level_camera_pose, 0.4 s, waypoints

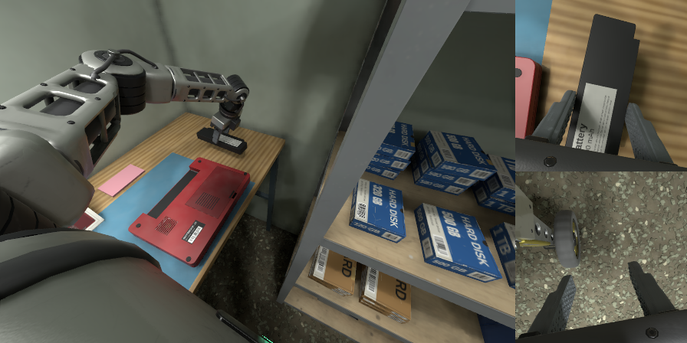R 212 850 -279, 12 99 10, 94 -8 -33, 60. L -138 415 574, -36 91 21, 49 -1 87, 56. Base. Head 28 47. Camera 1349, 0 73 68, 100 0 0
R553713180512599510594492467060 L466604393464591521549499587056 B500500500 E500500

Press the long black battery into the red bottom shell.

L452600371477591535583500555044
